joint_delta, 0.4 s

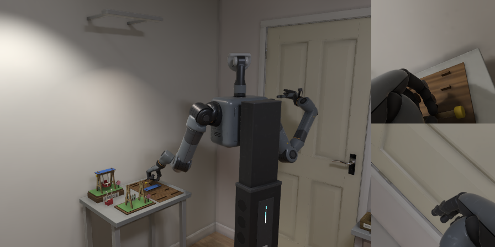R joints -17 12 91 128 -82 65 -139, 243 -533 601, 94 35 3, 34 -92 20, 96, tips 17 -13 122, 29 106 123, 6 107 125, -18 107 121. L joints 15 14 -26 69 -18 -62 76, 605 252 25, 3 1 -100, -78 -63 -3, 0, tips 17 -37 106, 25 -53 108, 6 -44 70, -13 -40 62. Torso joints 756. Base. Camera -1170 1047 776, 85 -50 -18, -51 -86 0

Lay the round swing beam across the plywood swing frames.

R500501500499499500500500 L374569551714543454418500t501495499i500505497m500500496r500499496 B500500500
